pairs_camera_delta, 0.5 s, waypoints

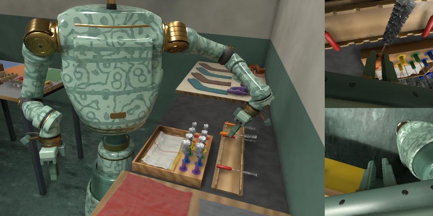R -380 236 856, -3 95 31, -19 -31 93, 15. L 301 113 1055, -47 78 42, -55 12 -83, 13. Base. Camera 646, 5 -90 -43

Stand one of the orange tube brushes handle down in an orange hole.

R: position x=+0 y=+0 z=+0 | L: position x=-8 y=-20 z=+7 rotation rx=-16.5 ry=+14.0 rz=-0.2 grip=-3 | base forward=+0 left=+0 turn_left=+0.0
